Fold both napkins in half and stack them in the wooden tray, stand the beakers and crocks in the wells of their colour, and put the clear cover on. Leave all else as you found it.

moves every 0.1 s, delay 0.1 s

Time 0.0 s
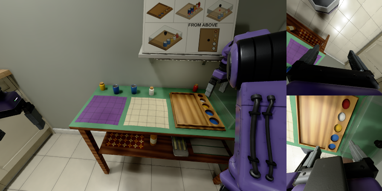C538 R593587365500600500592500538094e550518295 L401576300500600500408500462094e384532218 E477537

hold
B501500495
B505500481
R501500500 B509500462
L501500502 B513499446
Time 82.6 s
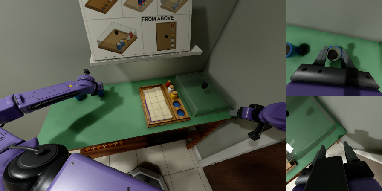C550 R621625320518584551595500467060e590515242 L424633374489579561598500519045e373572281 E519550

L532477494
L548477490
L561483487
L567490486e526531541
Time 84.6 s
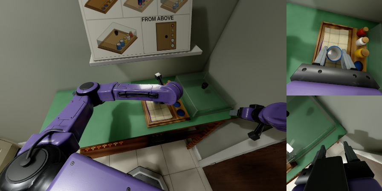C550 R621625320518584551594500467060e590515241 L520622351488579560598501519045e444588325 E519550

L567501497e564498485
L561504498e558500482
L548508499e546504482
L534511500
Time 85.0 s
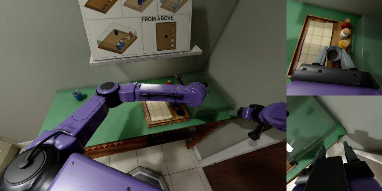C550 R621625320518584551594500467060e590515241 L539622349487579560598501519045e465586321 E519550

L519510500
L509506501
hold
hold
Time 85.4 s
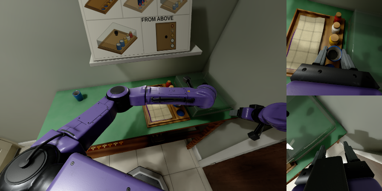C550 R621625320518584551595500467060e590515242 L550625349488579561598500519045e473588317 E519550

hold
L499500500
L498501500
L497501500
L496502500
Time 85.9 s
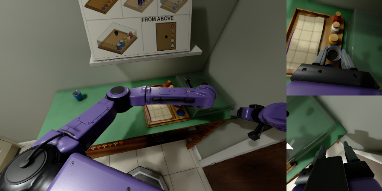C550 R621625320518584551595500467060e590515241 L551626349489579561598500519045e473588317 E519550

L496502500
L497504499
L498505500
L499506500
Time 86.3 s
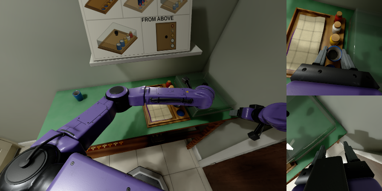C550 R621625320518584551595500467060e590515241 L549627349489579560598500519045e472588318 E519550

L500506500
L500506500
L500506500
L500506500
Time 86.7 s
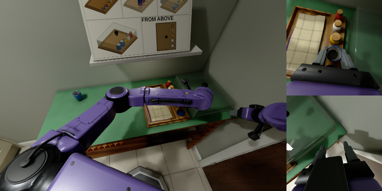C550 R621625320518584551595500467060e590515241 L549629349488579560598500519045e472589318 E519550

L500506500
L500506500
L500506500
hold
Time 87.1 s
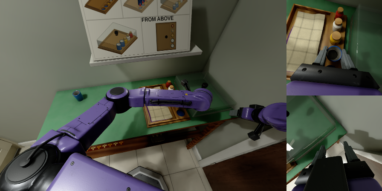C550 R621625320518584551595500467060e590515241 L549631349488579560598500519045e472589317 E519550

hold
hold
L500502500500500500514
L500500499
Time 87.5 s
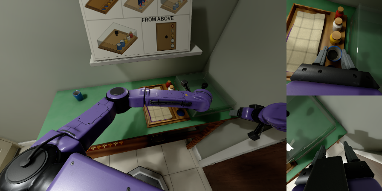C550 R621625320518584551595500467060e590515242 L550631349489579561598500519045e472590318 E519550

L501491493e503501499
L501481486
L498476482499500500500
L491475484
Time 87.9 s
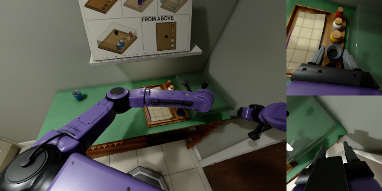C550 R621625320518584551595500467060e590515241 L550628347489579561598500519059e472589317 E519550

L474478491498500499500e475490513
L456481498497501498507e457488519
L440487504496501498500e439490521
L430492508496500498500e430493518
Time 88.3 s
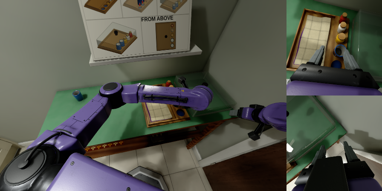C550 R621625320518584551595500467060e590515241 L541621344490580559598498518066e466586321 E519550

L426500511496500499500e426502511
L425504513497499500500e423505505
L425508514497499500500e424510497
L425510514497499501500e425510491
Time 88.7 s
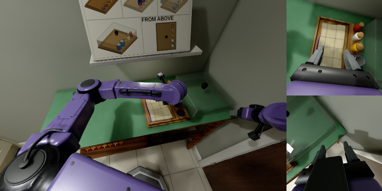C550 R621625320518584551595500467060e590515241 L519621347492582557598497518066e443586325 E519550

L425511515e425508485
L425512515498499501500e426506479
L425512515498499501500e426506472
L425512515e430500467
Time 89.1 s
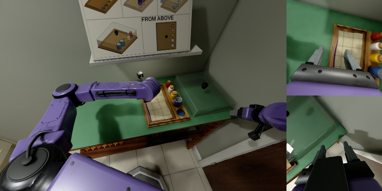C550 R621625320518584551595500467060e590515241 L495624352492584554598498518066e419588322 E519550

L425512514498500501500e434495462
L425511513e436490457
L426510512
L425508511499499501500
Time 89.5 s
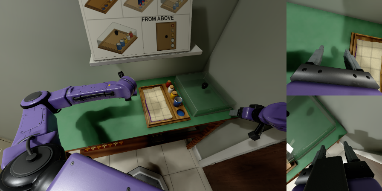C550 R621625320518584551595500467060e590515241 L471628357491585553598499518066e397588310 E519550

L425506509500499501500
L425503508
L425501505
L424498503502500501500
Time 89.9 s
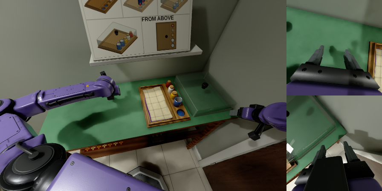C550 R621625320518584551595500467060e590515241 L448630360490585552598499519066e380580294 E519550

L424495500503500501500e474464437
L424491497504500501500e481462436
L425488494504500501500
L427486492505500501500
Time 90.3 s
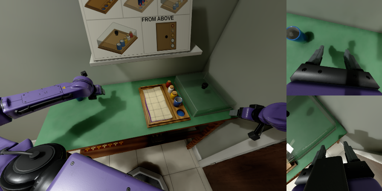C550 R621625320518584551595500467060e590515241 L426629360490583554598499519066e371569274 E519550

L430487492505500501500
L435489494505500501500
L446496499
L460501503503500501500
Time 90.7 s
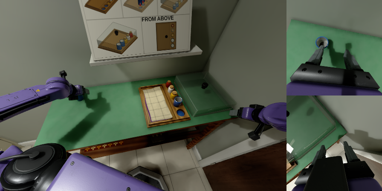C550 R621625320518584551595500467060e590515241 L404625358489580559598499519066e369560255 E519550

L476503504
hold
hold
hold
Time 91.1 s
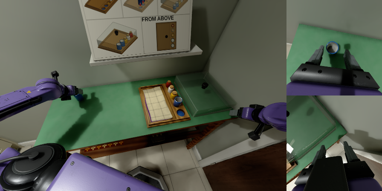C550 R621625320518584551595500467060e590515241 L393625359489579561598499519066e370558251 E519550

hold
hold
L498509505
L497517511
L496522514
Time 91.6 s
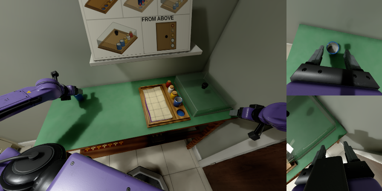C550 R621625320518584551595500467060e590515241 L393626359489579561598500519066e369559251 E519550

L497521515
L498515510
L499509506500500500473
L500504503
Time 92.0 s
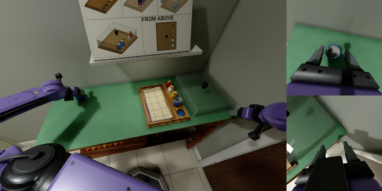C550 R621625320518584551595500467060e590515241 L392632363489579561598500519066e369561256 E519550

L499502502
hold
hold
L499501501500500500491
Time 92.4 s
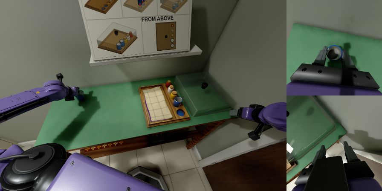C550 R621625320518584551595500467060e590515242 L392633364489579561598500519045e369562258 E519550

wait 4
L507493501
L518484501
L537479501e501501511
L553479500e501504519
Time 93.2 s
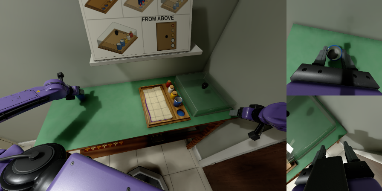C550 R621625320518584551595500467060e590515241 L395631364489579561598500519045e369562257 E519550

L565485500500501500500
L570490501
L572495501500502500500
L573497500
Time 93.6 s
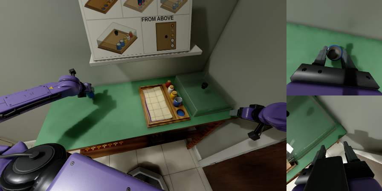C550 R621625320518584551595500467060e590515241 L415626365489579560598500518045e369565265 E519550

L573498499
L573498497501501500500
L573499494500502500500
L573499491
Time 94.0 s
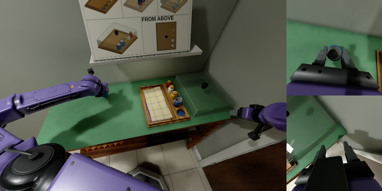C550 R621625320518584551595500467060e590515241 L438626364490579561599500517045e373573282 E519550

L572498488500502500500e537530553
L572497485501502500500e542530551
L571497481501502500500e547528548
L570497479500502500500e550524545
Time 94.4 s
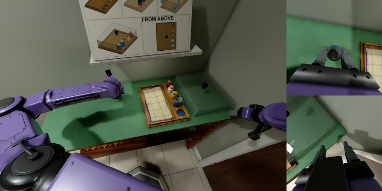C550 R621625320518584551594500467060e590515241 L458625361491579561599500515045e384582299 E519550

L569496476500503500500e555518542
L567496473e558514538
L567495470500503500500e561508535
L566496468e564505531
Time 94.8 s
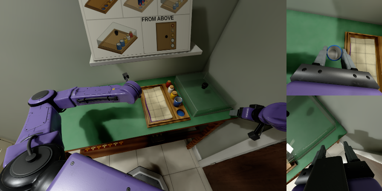C550 R621625320518584551594500467060e590515241 L480624354492579561599500513045e401589313 E519550

L566495468500503500500e567500527
L566495469e570497522
L567495471500503499500e570487518
L567496473500503499500e571479513
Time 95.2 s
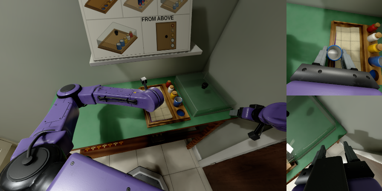C550 R621625320518584551594500467060e590515241 L504623343494579561599500510045e422590322 E519550

L568497476501503499500e571480507
L569497479500504500500e569486501
L571498485500504500500e568496494
L571498491500504499500e566503488
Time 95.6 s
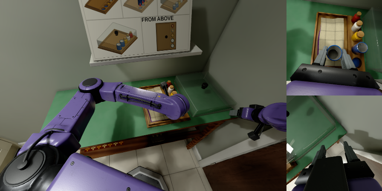C550 R621625320518584551595500467060e590515242 L526622335495579562600500507045e445584326 E519550

L568501496500504499500e561510483
L562505499500504499500e553511481
L549509500e539511483
L535512501e528510486
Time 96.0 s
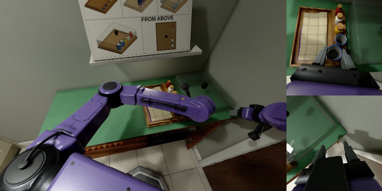C550 R621625320518584551594500467060e590515241 L547623334497579562600501503045e465585321 E519550

L520511501500502499500
hold
hold
hold
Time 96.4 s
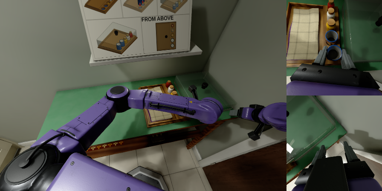C550 R621625320518584551595500467060e590515241 L554626334499579562600500502045e472588317 E519550

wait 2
L499500500
L497501499
L496502499
L495502499
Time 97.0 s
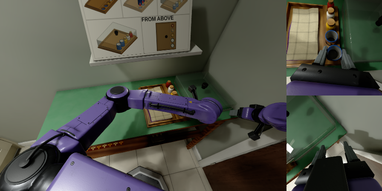C550 R621625320518584551595500467060e590515241 L554626334499579562600500501045e472588318 E519550

L496503499
L497504499
L499505499
L500505500
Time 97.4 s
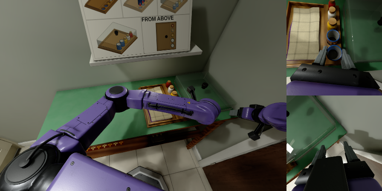C550 R621625320518584551595500467060e590515241 L553627334499579562600500501045e471588318 E519550

L500506500
L500506500
L500506500
L500505500
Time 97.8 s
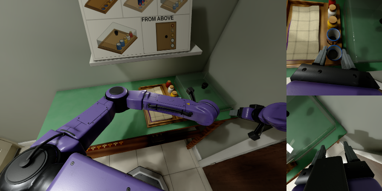C550 R621625320518584551595500467060e590515241 L553629333499579561600500501045e471589318 E519550

L500506500
L500506499e501507498
L499505499e501507498
Le500504499
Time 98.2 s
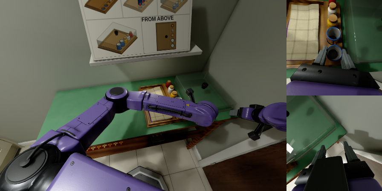C550 R621625320518584551595500467060e590515241 L553631334499579562600500501045e471590318 E519550

hold
hold
hold
L500501500500499500514
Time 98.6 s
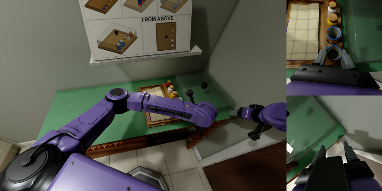C550 R621625320518584551595500467060e590515242 L553631333500579562600500501045e471591318 E519550

R500499501500500500497 L500499499
R504494505501499499500 L500491493
R507488509501498499500 L499482487
R505485514501496499500 L496477484499501500500e500489503
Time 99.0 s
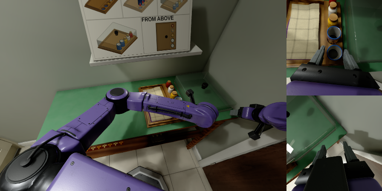C550 R622624320518584552595500468057e590515241 L553630332499578562600500502059e471591317 E519550

R500485518501494499500 L490477487499502500500e492490506
R493486523501491499500 L474479496498504499500e473492513
R487488527501488499500 L458481506498505498500e453496518
R482489531501485499500 L444483515497507497500e435501519
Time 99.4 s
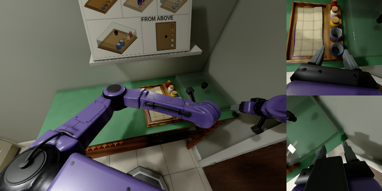C550 R622620327515583554597499475057e590515241 L548623329501579561600499499059e469587319 E519550

R480490533502483499500 L436486520497508497500e423507515
R479491534502480500500 L432490523496508497500e418510508
R478491535502479501500 L430494524497508498500e415513500
R477492537502477501500 L429500526497508499500e414513491
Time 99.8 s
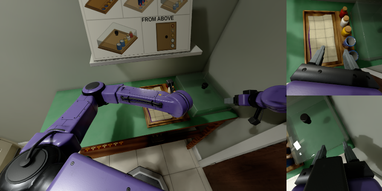C550 R616617337505582557600499494057e595518242 L529619335510581558599495490059e447589325 E519550

R476492538502476501500 L429504527498508501500e415510484
R476492537503477501500 L429509528498507502500e418508476
R478493535503478501500 L430511528498507502500e422503470
R480495531502480501500 L430513528498507503500e425498464
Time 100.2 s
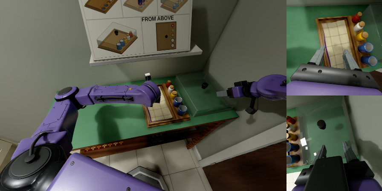C550 R608614349489581558598499519057e602526245 L506620343515583554598494482059e420592321 E519550

R482496528502482501500 L430514528499507503500e430491460
R484497525502485501500 L430514526499506503500e433484456
R485498522502487501500 L429512524500506503500e439477453
R487499520501489501500 L427509521500505503500e443470449
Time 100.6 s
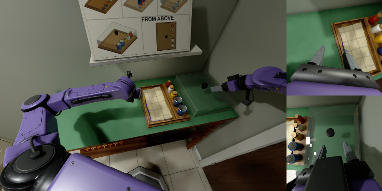C550 R602613358477580556592500538057e605534251 L484625352516584551597497475059e396591309 E519550

R489501517501490501500 L426506518500505502500e450464446
R490502515501492500500 L426503515500504502500
R492503513501493500500 L426500512501503501500
R493503510501495500500 L429497509501503501500
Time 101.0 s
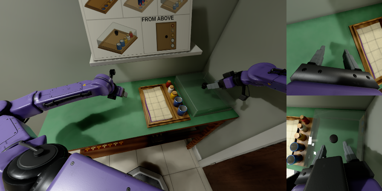C550 R599613363471579554588500547057e606540256 L464627358517585550595499470059e379580292 E519550

R495503508 L433495506
R497503505 L445495504501501500500
R498503504500499500500 L457495502
L473497501501500500500
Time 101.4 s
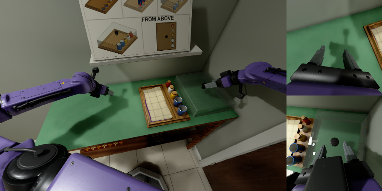C550 R597614366469579553586500551057e605542259 L441626360518584551595499468059e372568276 E519550

hold
hold
hold
hold
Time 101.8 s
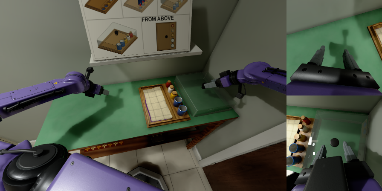C550 R597615367468579553586500552057e605543259 L436625360518584552595500468059e370565271 E519550

R497509505
R494517509
R492523513
R492521513
R495515509
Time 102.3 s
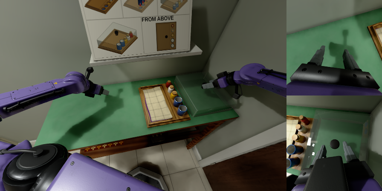C550 R595619369468579553586500552057e604546262 L435625360518584552595500468059e370565271 E519550

R496509505500500500460
R498504503501500500460
R499502502500500500460
R499502501
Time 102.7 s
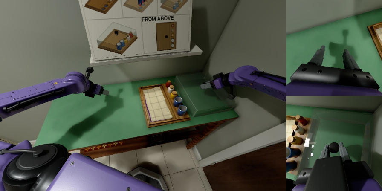C550 R594623371468579553586500552033e602549265 L435625360518584552595500468059e370565271 E519550

R499502501500500500500
hold
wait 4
R498490501
R497476501
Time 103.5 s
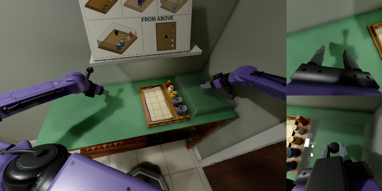C550 R594623372468579553586500552033e602549265 L435625361518584552595500468059e370565271 E519550

R491458499
R484447496
R472448492
R461457489
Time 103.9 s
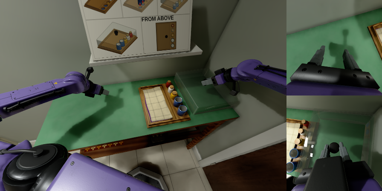C550 R592615371468579552586500552033e601543262 L435625360518584551595500468059e370565270 E519550

R450471487
R442482486
R436493485
R435499484
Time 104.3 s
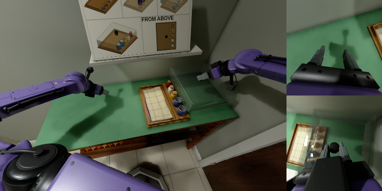C550 R577602368469579553586500551033e595532259 L435625360518584551595500468059e370565270 E519550

R434503484
R434503484
R434500484
R435496483
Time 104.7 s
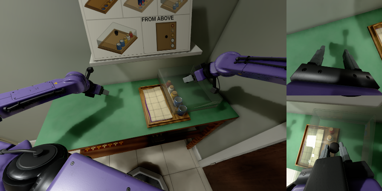C550 R559602364469579553586500551033e586525258 L435625360518584552595500468059e370565270 E519550

R437493483
R442494484
R452501486
R464510490
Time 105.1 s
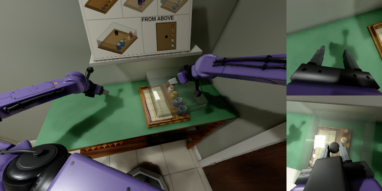C550 R538601359469579553586500551033e574519258 L436625360518584552595500468059e370565270 E519550

R478521493
R490529497
R497532498
R500530499
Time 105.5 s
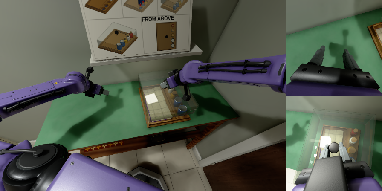C550 R527606356469579553586500552033e568519260 L436625360518584552595500468059e371565270 E519550

R500520499
hold
hold
hold
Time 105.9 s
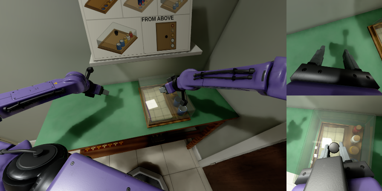C550 R526614356468579553586500552033e568522263 L435625360518584552595500468059e370565270 E519550

hold
R501499499
R503500498
R503502498
R503503498
